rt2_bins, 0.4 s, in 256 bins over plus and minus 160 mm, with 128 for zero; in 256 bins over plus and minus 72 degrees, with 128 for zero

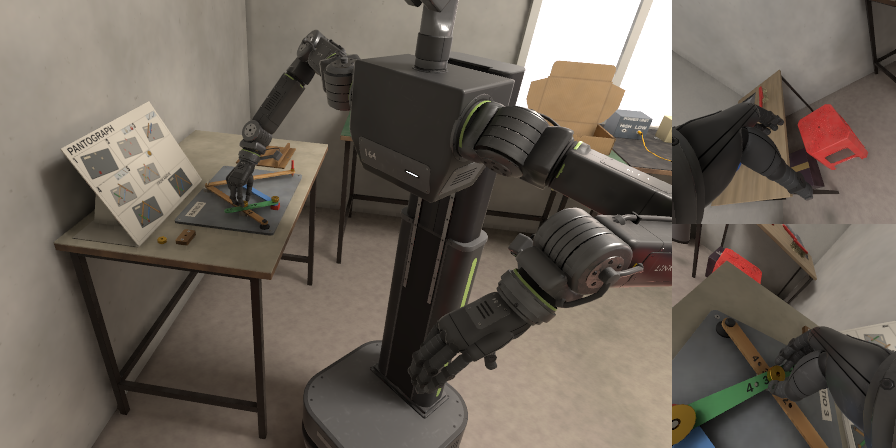R 192 -499 55, 0 0 -100, 92 38 0, 22, tips 12 21 105, 20 55 106, 4 56 106, -8 35 48, -18 35 44. L 397 371 278, 0 0 -100, -87 50 0, 81, tips 13 10 103, 18 -89 104, 3 -90 105, -11 -90 102, -24 -88 86. Base. Camera 764 539 699, -58 -63 -52, -76 65 6

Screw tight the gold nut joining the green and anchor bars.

0 128 127 132 128 127 158 166 128 127 128 128 130 128 129 131 128 128 128 131 128 127 130 128 128 128 128 128 128 0 128 128 128 128 128 128 128 128 128 128 128 128 128 128 128 128 128 128
